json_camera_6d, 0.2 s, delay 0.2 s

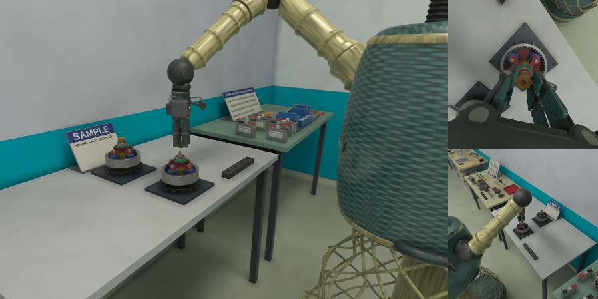R -150 -31 994, -4 95 32, -2 32 -95, 26. Base. Camera 483, 3 -94 -33
{"arm": {"position": [-0.150, -0.031, 0.994], "rotation": [0.999, 0.042, -0.011, -0.024, 0.321, -0.947], "gripper": 0.026}, "base": [0.000, 0.000, 0.000]}

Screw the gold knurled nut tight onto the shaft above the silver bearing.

{"arm": {"position": [-0.153, -0.025, 0.990], "rotation": [0.999, 0.040, 0.013, 0.000, 0.321, -0.947], "gripper": 0.000}, "base": [0.000, 0.000, 0.000]}
